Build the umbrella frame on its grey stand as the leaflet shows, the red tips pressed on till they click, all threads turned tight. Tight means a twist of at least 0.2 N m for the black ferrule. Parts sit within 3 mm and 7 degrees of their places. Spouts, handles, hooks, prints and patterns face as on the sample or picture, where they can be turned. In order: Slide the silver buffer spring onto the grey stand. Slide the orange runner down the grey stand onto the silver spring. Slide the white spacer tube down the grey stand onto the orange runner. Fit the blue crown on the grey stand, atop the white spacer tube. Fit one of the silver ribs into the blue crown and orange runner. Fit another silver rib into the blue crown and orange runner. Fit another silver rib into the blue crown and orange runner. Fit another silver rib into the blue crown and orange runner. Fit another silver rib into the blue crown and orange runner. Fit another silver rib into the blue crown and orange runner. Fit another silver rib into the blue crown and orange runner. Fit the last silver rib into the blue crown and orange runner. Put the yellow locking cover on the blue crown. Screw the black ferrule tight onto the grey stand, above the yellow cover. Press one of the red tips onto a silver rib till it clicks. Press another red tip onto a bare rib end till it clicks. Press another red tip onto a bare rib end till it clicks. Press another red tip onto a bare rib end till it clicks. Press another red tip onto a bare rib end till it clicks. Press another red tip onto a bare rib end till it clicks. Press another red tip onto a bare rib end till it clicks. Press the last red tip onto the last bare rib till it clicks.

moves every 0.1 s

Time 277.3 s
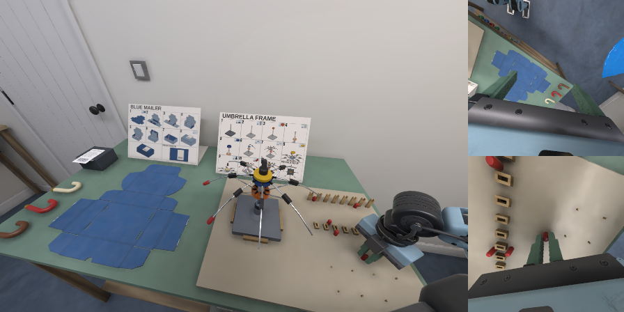C536 R596627298500600500534500406012e645552243 L371517269500600501402500479110e370500201 E488536

R500486505500497500500
R500474513500493500500
R499476531500485500500
R498483549500477500500
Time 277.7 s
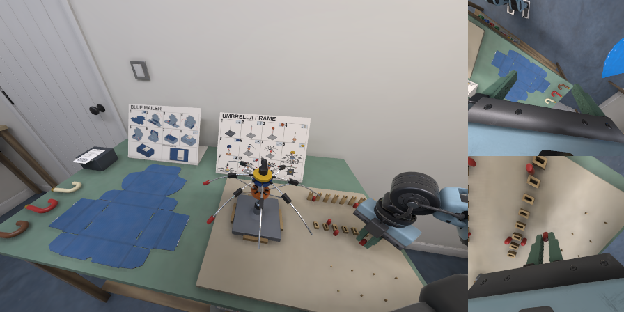C536 R595619309500600500550500413012e644551248 L371517269500600501402500479110e370500202 E488536

R498486558500473500500
R499486559500472500500
R499486558500472500500e479484546
R497487557501472500500e475484545
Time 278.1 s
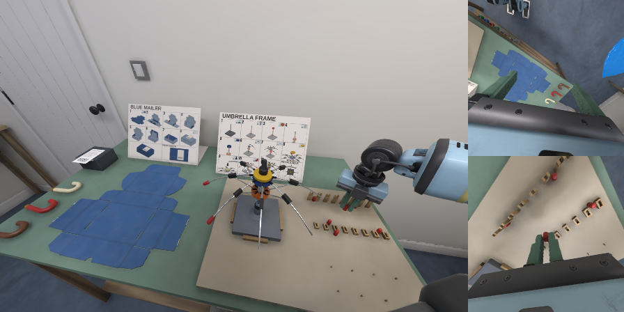C536 R595613331500600499578500437012e636544268 L371517269500600501402500479110e370500201 E488536

R490494556501472500500e472487543
R483504553501472500500
R479512541501475500500
R479514525501480500500
